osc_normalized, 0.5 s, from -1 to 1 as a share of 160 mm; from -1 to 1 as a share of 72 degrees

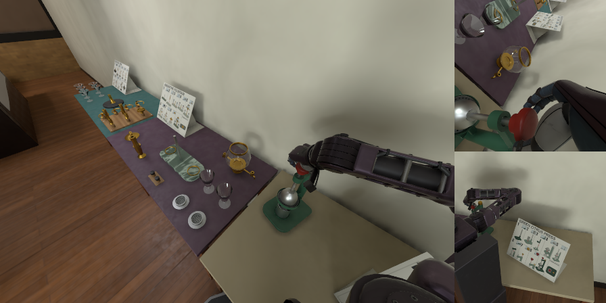R 402 -344 326, 9 -49 -87, 95 30 -7, 44, tips 9 9 104, 21 63 105, 4 67 105, -8 36 47, -18 35 43. Base. Head -14 43. Camera 131 -24 717, 71 -18 -68, -25 -97 0

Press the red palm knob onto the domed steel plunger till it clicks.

[0.004, 0.000, 0.310, 0.000, 0.000, 0.000, -0.92, 0.016, -0.084, 0.000, -0.004, 0.125, -0.002, 0.003, 0.102, 0.001, 0.001, -0.013, 0.041, -0.002, -0.011, 0.030, 0.000, 0.000, 0.000, 0.000, 0.000]
